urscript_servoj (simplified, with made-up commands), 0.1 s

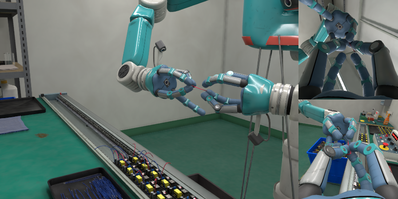R joints 67 41 -112 67 -140 -65 -17, 478 -97 242, 1 100 1, 77 0 -63, 0, tips 0 -4 122, 10 0 123, 0 4 120, -97 0 107. L joints 25 13 -38 78 -59 35 39, 468 -52 240, 28 -96 5, 69 17 -70, 18, tips 0 17 123, 14 0 122, 0 -15 123, -15 0 122. Torso joints 505. Camera 943 304 348, -64 -74 -22, -76 65 0
right: servoj([1.1769, 0.7142, -1.9580, 1.1729, -2.4513, -1.1401, -0.3042])
right: rq_move(255)
right: set_thumb([0.000, -0.004, 0.122])
right: set_index([0.010, 0.000, 0.123])
right: set_middle([0.000, 0.004, 0.120])
right: set_ring([-0.097, 0.000, 0.107])
left: servoj([0.4301, 0.2342, -0.6567, 1.3692, -1.0245, 0.6057, 0.6827])
left: rq_move(219)
left: set_thumb([0.000, 0.017, 0.123])
left: set_index([0.014, 0.000, 0.122])
left: set_middle([0.000, -0.015, 0.123])
left: set_ring([-0.015, 0.000, 0.122])
set_torso([0.505])

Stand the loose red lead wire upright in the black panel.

right: set_index([0.007, 0.000, 0.122])
right: set_middle([0.000, 0.001, 0.119])
left: servoj([0.4217, 0.2462, -0.6539, 1.3811, -1.0213, 0.6102, 0.6834])
left: rq_move(218)
left: set_thumb([0.000, 0.016, 0.123])
left: set_index([0.016, 0.000, 0.123])
left: set_ring([-0.017, 0.000, 0.123])
